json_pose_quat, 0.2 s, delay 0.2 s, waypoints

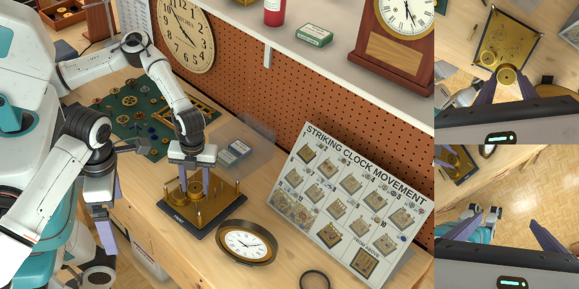R 302 -265 412, 0 0 -100, 0 -100 0, 128. L 476 31 144, 0 1 -100, 97 -26 0, 51. Base. Camera 465 -866 1199, 6 71 -70, 100 -10 -1
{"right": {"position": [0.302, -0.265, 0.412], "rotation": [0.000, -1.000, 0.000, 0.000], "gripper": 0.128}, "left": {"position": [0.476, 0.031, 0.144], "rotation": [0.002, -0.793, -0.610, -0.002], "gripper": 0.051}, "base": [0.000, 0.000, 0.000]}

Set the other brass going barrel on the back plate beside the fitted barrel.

{"right": {"position": [0.301, -0.265, 0.411]}, "left": {"position": [0.474, 0.031, 0.128], "rotation": [0.000, -0.794, -0.608, 0.002], "gripper": 0.041}}
